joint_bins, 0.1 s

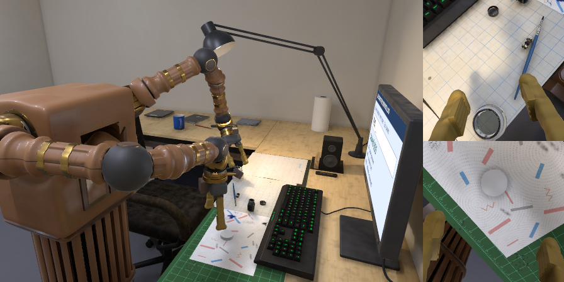R joints 89 -7 79 76 90 79 -136, 420 117 859, 0 1 -100, 63 -77 0, 100. L joints 129 36 -45 101 76 -60 29, 367 516 860, 49 -40 -77, -57 -82 6, 56. Torso joints 371. Camera 695 -581 1350, -36 87 -33, 93 38 0

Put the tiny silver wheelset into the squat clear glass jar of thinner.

129 130 129 131 128 129 129 255 125 108 134 137 137 145 151 91 128
